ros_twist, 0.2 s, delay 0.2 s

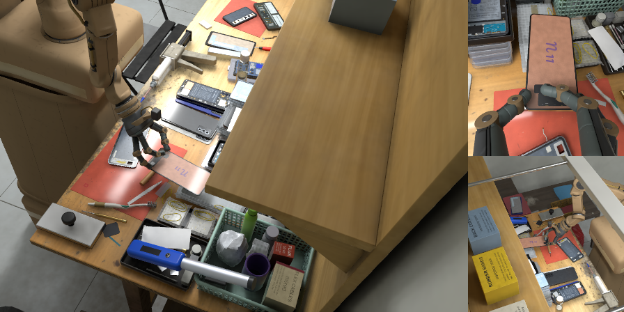R 389 -160 78, 66 -18 -73, -16 -98 10, 32, tips 0 -25 121, 10 1 116, -10 42 123. Camera 685 -727 904, -12 61 -79, 94 33 11

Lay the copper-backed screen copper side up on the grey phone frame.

twist: {linear: {x: -0.015, y: -0.001, z: 0.005}, angular: {x: 0.00, y: 0.00, z: 0.00}}
gripper: {position: 0.017}
thumb: {thumb_x: 0.000, thumb_y: 0.000, thumb_z: 0.000}
index: {index_x: 0.000, index_y: 0.000, index_z: 0.000}
middle: {middle_x: 0.000, middle_y: 0.000, middle_z: 0.000}
